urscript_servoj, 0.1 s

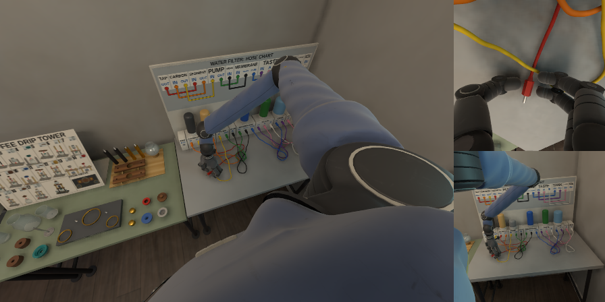R joints 81 43 -122 107 -54 -16 -58, 611 -255 8, -1 2 -100, -88 -48 0, 26, tips 0 -25 159, 15 23 160, -15 24 160. Torso joints 875. Base. Head -34 52. Camera 119 -50 903, 51 -35 -79, -57 -82 0
servoj([1.4075, 0.7445, -2.1239, 1.8665, -0.9488, -0.2818, -1.0068])
rq_move(211)
set_thumb([0.000, -0.025, 0.159])
set_index([0.015, 0.023, 0.160])
set_middle([-0.015, 0.024, 0.160])
set_torso([0.875])
set_base([0.000, 0.000, 0.0000])
set_head([-0.6011, 0.9014])

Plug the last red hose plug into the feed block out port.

servoj([1.4029, 0.7496, -2.1236, 1.8672, -0.9368, -0.2850, -1.0150])
rq_move(209)
set_thumb([0.000, -0.024, 0.158])
set_index([0.015, 0.027, 0.163])
set_base([0.000, 0.000, 0.0001])
